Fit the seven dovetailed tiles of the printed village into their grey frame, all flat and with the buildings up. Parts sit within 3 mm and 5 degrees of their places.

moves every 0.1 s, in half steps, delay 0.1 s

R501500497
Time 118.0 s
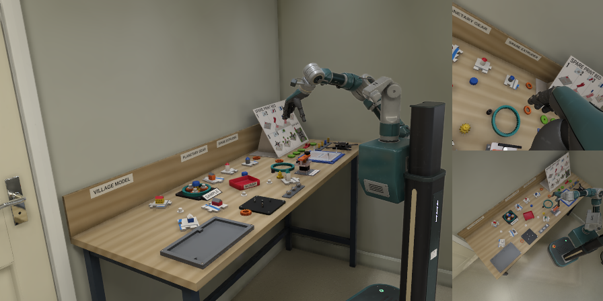C515 R568576679501600500440500580096t515488623i521606624m504606625r487607622l472604602e653548699

hold
Ri501500500r500489501l500498501
Ri502500500m501500500r500458494l502476507
Ri502500500m502500500r502437467l506446496
Rm502500500r503449447l507439468
Rr502477457l505461455
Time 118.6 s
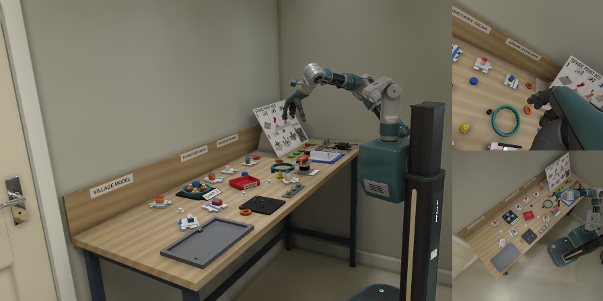C515 R568576679501600500440500580096t515488623i523605624m505606625r488562613l474577609e653548699

Rl501489465
Rl500500486
Ri501498501r500501495l500501493
R499502498t500506501i500491501m500494500
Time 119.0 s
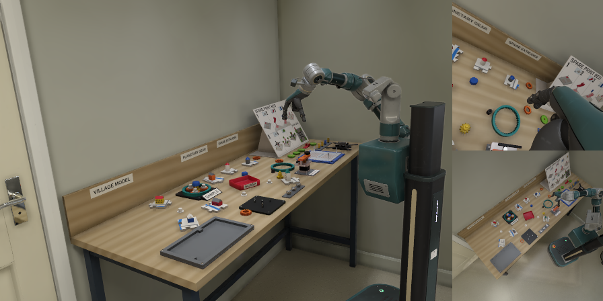C515 R568576679501600500440500580096t515488623i523606624m506606625r490539570l478538563e653548699

R499506498t500511501i500486501m500488500
R499508498t500511501i500488500m500488500
Rt500512500i500490500m500488500
Rt500513500i500489500m500488500
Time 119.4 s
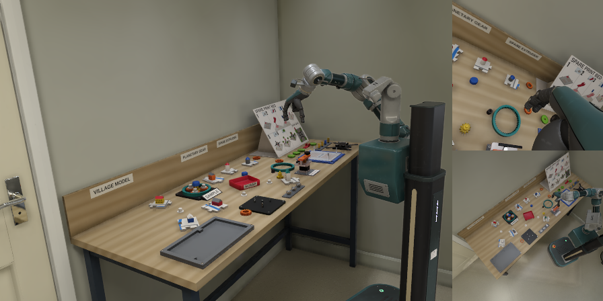C515 R568577679501600500440500580079t515499624i523591625m506594625r490540566l478539559e653549699

R500500496t500512500i500489500m500488500
Rt500503500i500501500m500496500
Rt501514499i500495499m500494499r500500498l501501499
R501498497t500502500i500497500m500497500r501500500l501500500
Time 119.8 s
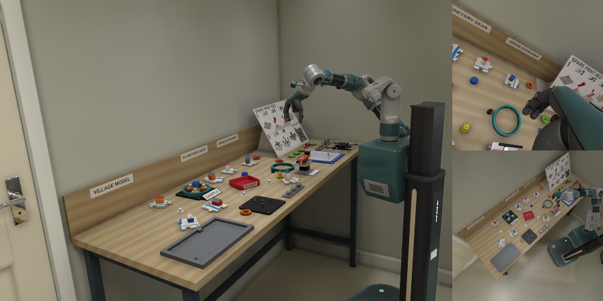C515 R568577679501600500440500580058t515510624i523583626m506583625r490540566l478539559e653549699

R501494497t500504500m500495500r500500501
R501486497t500512499i500494500m500493499r500500499l500500499e500488500
R499476498t500501500i500499500m500499500r499500500l500500501e498476501
R499466498t500498500l500500501e499464503
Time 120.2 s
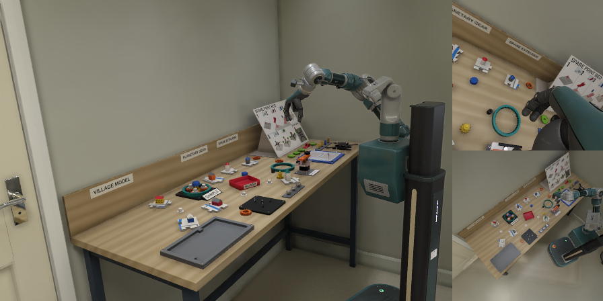C515 R568575679501600500440500580040t515521624i523576625m506576625r490540565l479539559e653546699

R499460498r500500501l500500501e499460503
R500452496e499456498
R500448496e498456496
R501448497e499456498
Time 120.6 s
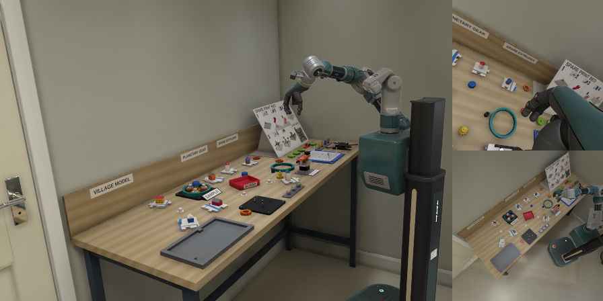C515 R568565679501600500440500580047t515516624i523577625m506578625r490540566l479539560e653537699

R501454497e500458500
R499458498e500460500
R499460498e498460501
R501458497e498458501
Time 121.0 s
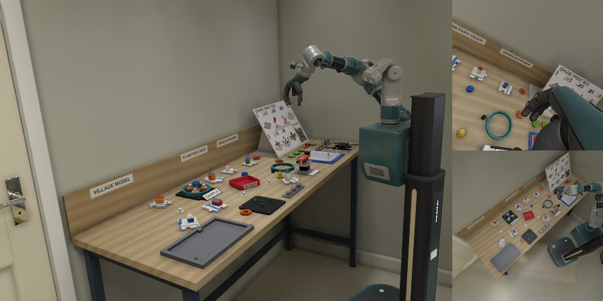C515 R568557679501600500440500580047t515516624i523577625m506578625r490540566l479539560e653530699

R501456497e498458501
R501458497e498458501
R500458496e498458501
R500458496e498458501
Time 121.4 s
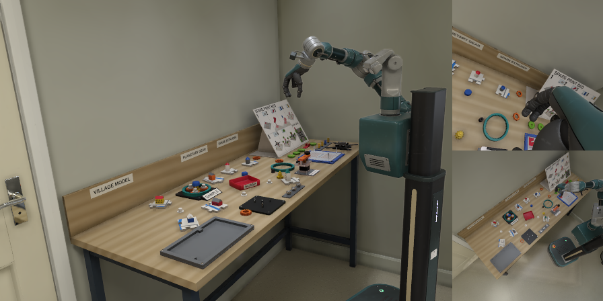C515 R568548679501600500440500580047t515516624i523577625m506578625r490540566l479539560e653521699

R499456498e498458501
R499456498e500458500
R501458497e500458500
R500458496e500460500
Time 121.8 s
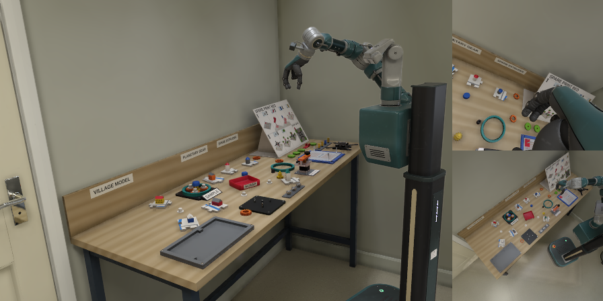C515 R568539679501600500440500580047t515516624i523577625m506578625r490540566l479539560e653512699

R501462497e499462503
R501462497e499462503
R499460498e499460503
R498456496e498458501
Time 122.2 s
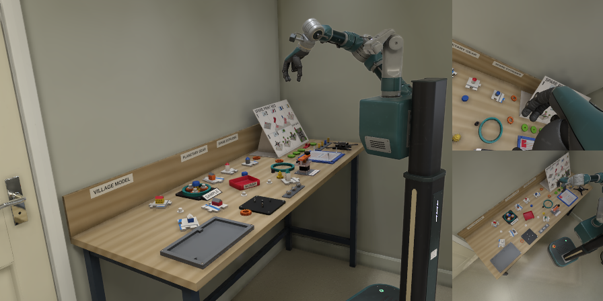C515 R568529679501600500440500580047t515516624i523577625m506578625r490540566l479539560e653501699

R500456496e498456501
R500456496e500456500
R501456497e500458500
R501462497e499460503
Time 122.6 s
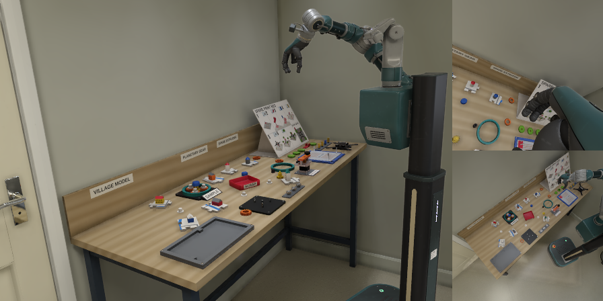C515 R568521679501600500440500580047t515516624i523577625m506578625r490540566l479539560e653494699

R501470497e500462506
R499482498e500474504
R498492496
hold
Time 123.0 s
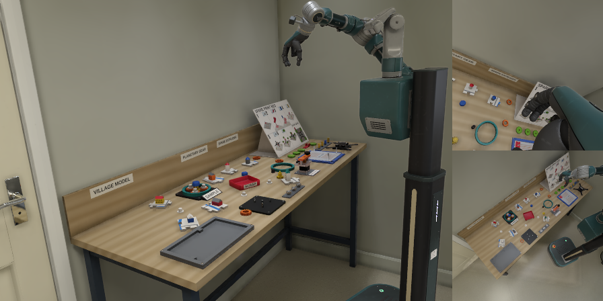C515 R568515679501600500440500580047t515516624i523577625m506578625r490540566l479539560e653486699

hold
hold
hold
R501498497 B500500501
B502501506
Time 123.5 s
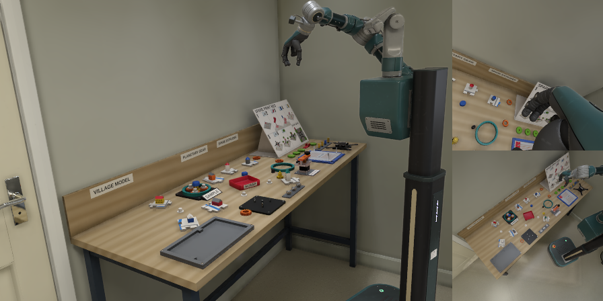C515 R568514679501600500440500580047t515516624i523577625m506578625r490540566l479539560e653486699

B504503514
B506505522
B508507530
B511509538
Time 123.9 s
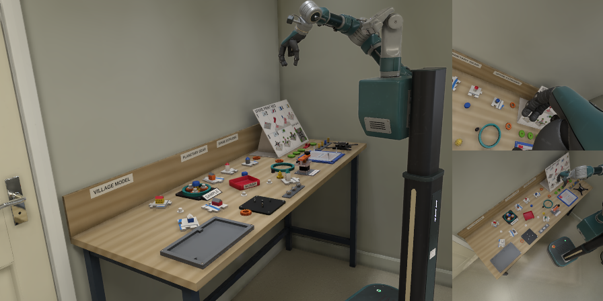C515 R562514674501600500435500576047t515516624i523577625m506578625r490540566l479539560e645486699

B513511546
B515512552
B516514558
B517515564
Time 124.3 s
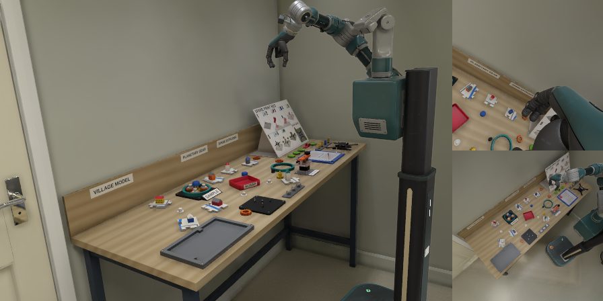C515 R546514660501600500425500566047t515516624i523577625m506578625r490540566l479539560e625486698

B518517570
B520518574
B521519578
B521519581
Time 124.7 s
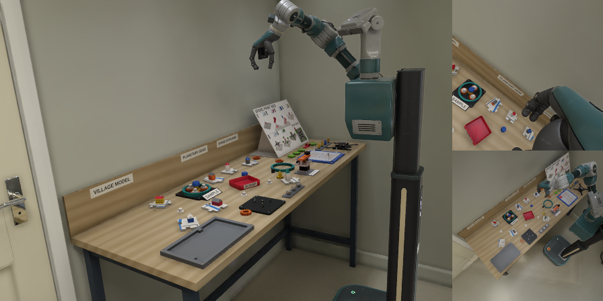C515 R528514636501600500412500548047t515516624i523577625m506578625r490540566l479539560e597486690

B522520583
B522520584
B523521585
B522521586
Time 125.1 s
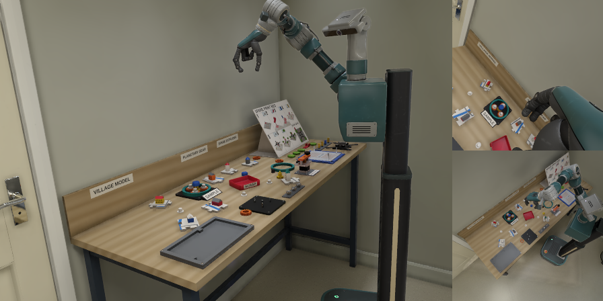C515 R514514605501600500403500525047t515516624i523577625m506578625r490540566l479539560e568486674

B522521585
B522520583
B522519580
B521518576
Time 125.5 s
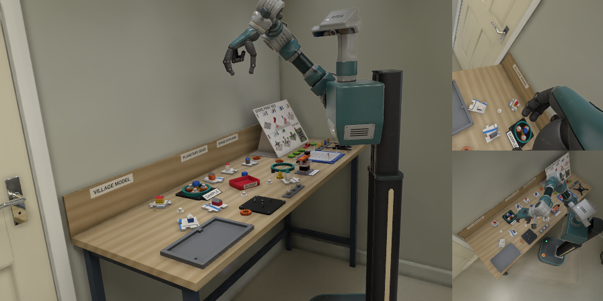C515 R509514571500600501400500500047t515516624i523577625m506578625r490540566l479539560e544486651

B519517572
B518516568
B516515563
B515513557
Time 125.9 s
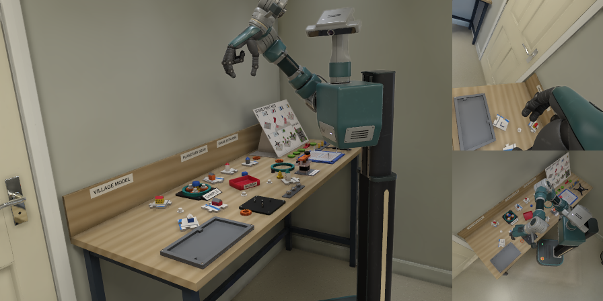C515 R510514546500600501402500482047t515516624i523577625m506578625r490540566l479539560e532486634

B514512550
B512510543
B510508536
B508506528
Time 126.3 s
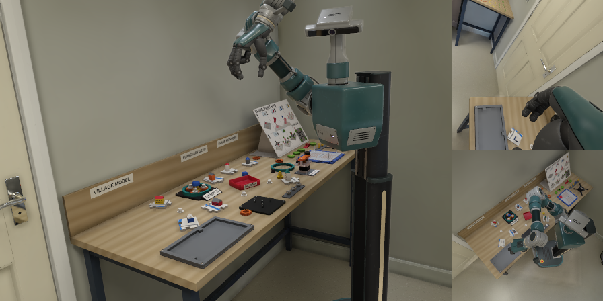C515 R514514526500600501405500468047t515516624i523577625m506578625r490540566l479539560e523486615

B506504520
B503503512
hold
hold
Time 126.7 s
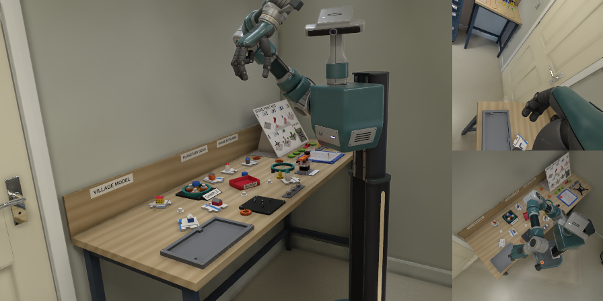C515 R517514519500600501407500463047t515516624i523577625m506578625r490540566l479539560e520486607

hold
hold
hold
hold
